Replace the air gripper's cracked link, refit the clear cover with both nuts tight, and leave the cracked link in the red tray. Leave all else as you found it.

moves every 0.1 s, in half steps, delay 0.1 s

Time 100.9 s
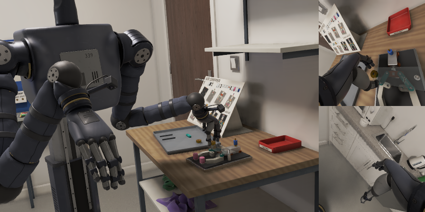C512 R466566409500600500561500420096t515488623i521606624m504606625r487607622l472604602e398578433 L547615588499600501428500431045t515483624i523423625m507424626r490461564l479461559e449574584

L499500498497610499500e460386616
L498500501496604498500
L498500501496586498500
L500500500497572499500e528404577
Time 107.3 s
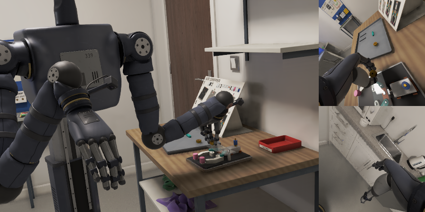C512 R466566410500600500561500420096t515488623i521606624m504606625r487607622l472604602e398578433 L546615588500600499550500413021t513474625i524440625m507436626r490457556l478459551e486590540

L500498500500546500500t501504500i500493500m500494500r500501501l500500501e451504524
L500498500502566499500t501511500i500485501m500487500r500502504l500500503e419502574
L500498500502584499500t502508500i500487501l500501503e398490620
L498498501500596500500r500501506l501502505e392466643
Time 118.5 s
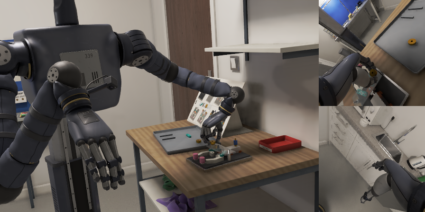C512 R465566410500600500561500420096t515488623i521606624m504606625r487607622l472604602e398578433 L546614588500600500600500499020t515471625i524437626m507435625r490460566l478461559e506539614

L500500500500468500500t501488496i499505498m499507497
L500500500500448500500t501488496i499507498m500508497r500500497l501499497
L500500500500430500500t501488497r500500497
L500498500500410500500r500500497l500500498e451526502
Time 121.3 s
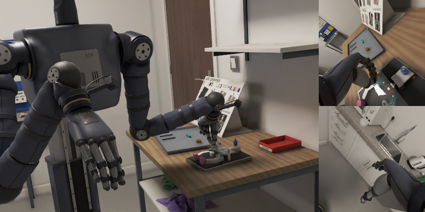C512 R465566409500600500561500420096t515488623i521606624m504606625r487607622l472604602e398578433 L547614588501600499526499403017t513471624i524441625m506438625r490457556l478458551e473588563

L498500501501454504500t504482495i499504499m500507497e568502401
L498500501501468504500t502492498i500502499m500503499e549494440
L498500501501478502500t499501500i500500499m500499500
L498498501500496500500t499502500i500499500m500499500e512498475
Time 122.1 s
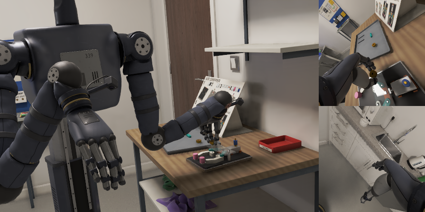C512 R466566409500600500561500420096t515488623i521606624m504606625r487607622l472604602e398578433 L547614588500600499541500409026t513476624i524436625m506433625r490457556l478458551e486590538

L500498500500594500500t502506500i500489500r500501504l500501503e382484647
L500500500498602501500r500503504l501501505e384460653
L499502498498604501500r500502504l501501504e394442639
L498500497497604499500
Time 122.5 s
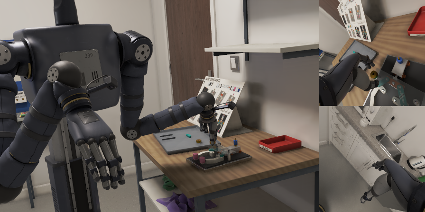C512 R465566410500600500561500420096t515488623i521606624m504606625r487607622l472604602e398578433 L547614589499600501464501407045t515483624i524423625m506423625r490461563l479460557e459583571

L499500496497608499500l500500502e416418612
L501498497497610499500r500499501
L499498498497612499500r500499501l500500501
L498500501496604498500r500499501e481380612
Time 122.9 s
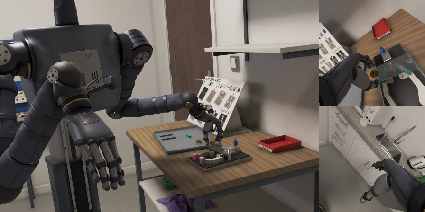C512 R465566409500600500561500420096t515488623i521606624m504606625r487607622l472604602e398578433 L547614588499600501412499453045t515483624i524423625m506423625r490460565l478461559e447570590

L498500501496586498500
L500498500499572498500e526396581
L500500500499568498500e526434550
L500500500497568499500e523474523
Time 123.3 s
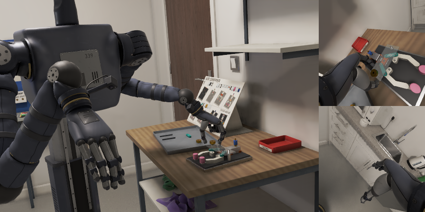C512 R466566410500600500561500420096t515488623i521606624m504606625r487607622l472604602e398578433 L546614588499600501402499520045t515483624i524423625m506423625r490460566l479461560e449543613

L500500500497568499500e526492514
L501500502500570500500e533496514
L503500501500578500500e539522500
L504498499499586498500e545554484
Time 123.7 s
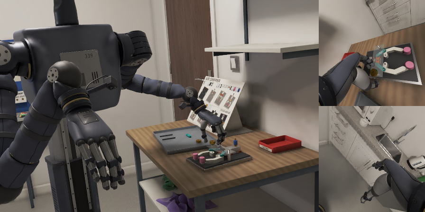C512 R465566410500600500561500420096t515488623i521606624m504606625r487607622l472604602e398578433 L546614588499600501426499567045t515483624i524423625m506423625r490460566l479461560e456544615

L502498499499596498500e561568476
L499500498500604500500e580566475
L500500500500610500500e596532493
L500500500501612502500
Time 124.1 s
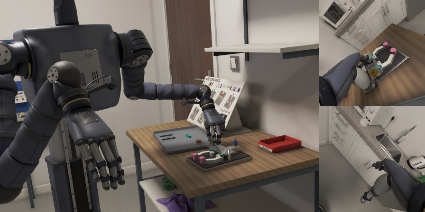C512 R465566410500600500561500420096t515488623i521606624m504606625r487607622l472604602e398578433 L546614588501600499482501598045t515483624i524423625m506423625r490460566l479461560e466554610

L500500500501612502500
L499502503501612502500
L499500503501610502500
L500500500503610501500e588450508
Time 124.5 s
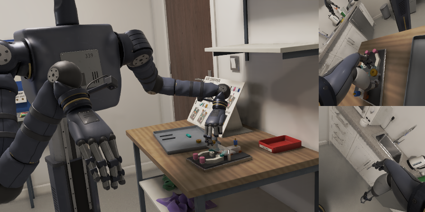C512 R466566410500600500561500420096t515488623i521606624m504606625r487607622l472604602e398578433 L547614588500600499561501579045t515483624i524423625m506423625r490460566l479461560e487550613

L500500500503604501500t500495500i500505500m500505500
L498500501501592502500
L498502501500572500500t500495500i500505500m500505500
L499502498500552500500t500496500i500505500m500505500
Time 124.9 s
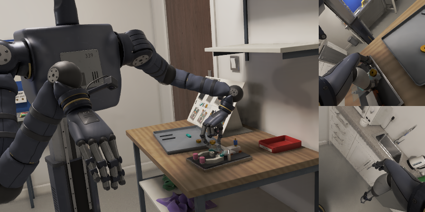C512 R466566410500600500561500420096t515488623i521606624m504606625r487607622l472604602e398578433 L547614588500600500598500518037t515479624i524428625m506428625r490460566l479461560e503541614

L499500498500532500500t500496500i500505500m500505500
L500500500t500496500i500505500m500505500
L500500500500502500500t500496500i500505500m500505500
L500500500t500496500i500505500m500505500
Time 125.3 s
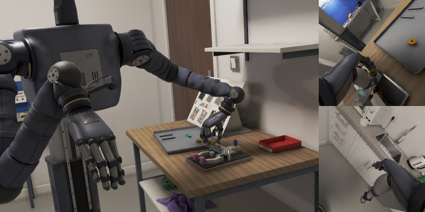C512 R465566410500600500561500420096t515488623i521606624m504606625r487607622l472604602e398578433 L546614588500600500600500499026t515475624i524434625m506434625r490460566l479461560e506538614

Lt500496500i500505500m500502500
Lt500496500i500506500m500499500
Lt500495500i500500499
L501500502500490500500t500495499i499503499m500504499
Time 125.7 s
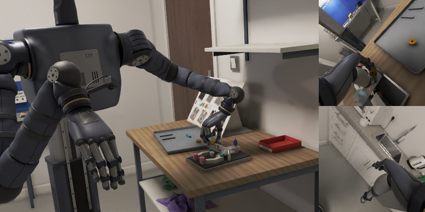C512 R465566410500600500561500420096t515488623i521606624m504606625r487607622l472604602e398578433 L546614588500600500600500499020t515471625i524438626m506434626r490460566l479461560e506539614

L500498500500476500500t501489497i498506498m500508498r500500497l500500497
L500498500500456500500t502491497l501500497
L500496500500438500500t502489496i499508497m500507497r500500497
L500496500500418500500m500507497r500500497l501499498e456524503
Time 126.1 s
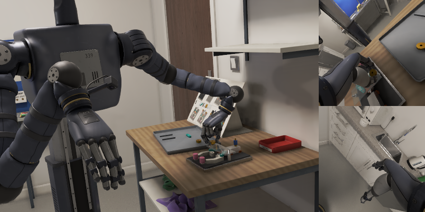C512 R465566410500600500561500420096t515488623i521606624m504606625r487607622l472604602e398578433 L546614588500600500597500523018t515470624i524438626m506436626r490460563l479461557e504541614

L502496499500402500500t502487496i499509497m500508496l501499498
L502496499500392500500t502485495m500509496r500500497l500500498
L502496499500388500500t502484495i498510497m499510496r500499497l500500498
L503496501500390500500l500500498e403548481
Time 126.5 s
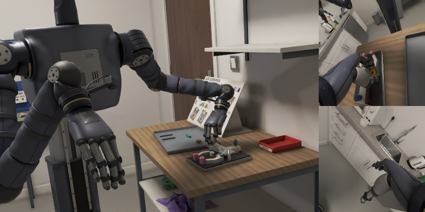C512 R465566410500600500561500420096t515488623i521606624m504606625r487607622l472604602e398578433 L546614588499600500547501588017t515469624i525438625m506436625r490459559l479460554e487550614

L503496501501390497500r500499497l500499498e397556468
L502496499502390499500i497511496l500499498
L502496499502390499500
L503496501502388499500m501507497r500499499l500499499
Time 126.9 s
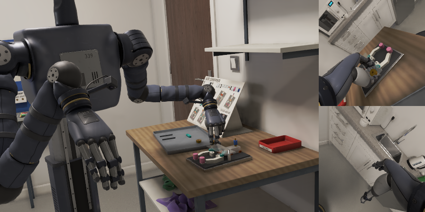C512 R465566410500600500561500420096t515488623i521606624m504606625r487607622l472604602e398578433 L546614588499600500477500597016t516469624i525438625m505437625r490459557l478459552e470558609

L503496501502388499500e408536439
L503496501501390497500e420532436
L503496501501390497500
L503496501500394500500e451532432
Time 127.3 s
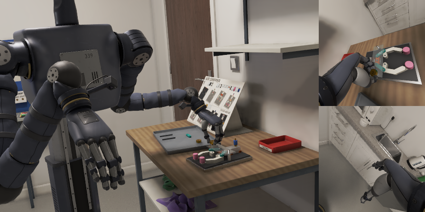C512 R465566409500600500561500420096t515488623i521606624m504606625r487607622l472604602e398578433 L546614588499600500413499549017t516469624i524438625m506438625r490458556l478458551e450565597

L503496501500398500500e470522448
L503496501503400501500e488520460
L503496501503400501500e507528464
L503496501503396501500e530532473
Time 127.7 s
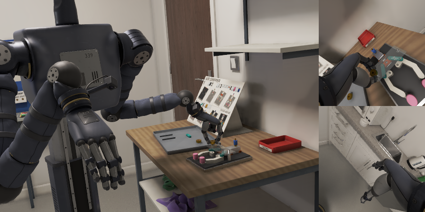C512 R465566410500600500561500420096t515488623i521606624m504606625r487607622l472604602e398578433 L546614588499600499406499465017t516470624i524439625m506438625r490458556l478458551e443572582

L501496502501392502500e553532489
L502496503501388502500e575532497
L502496503503388501500e592546469
L502496503503388501500i498508498r499499499
